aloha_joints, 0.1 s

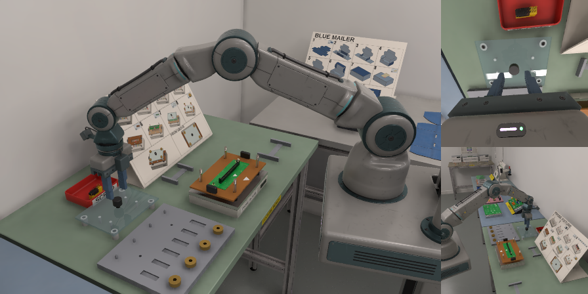R joints -9 60 2 62 -1 58 23, 714 114 89, -1 1 -100, -22 -97 0, 44. Torso joints 610. Base. Camera 204 920 725, 23 -84 -48, -97 -26 0
[-0.153, 1.048, 0.033, 1.086, -0.025, 1.011, 0.410, 0.40, 0.610, 0.000, 0.000, 0.000]

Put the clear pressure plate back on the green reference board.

[-0.157, 1.063, 0.026, 1.082, -0.018, 0.993, 0.438, 0.40, 0.610, 0.000, 0.000, 0.000]
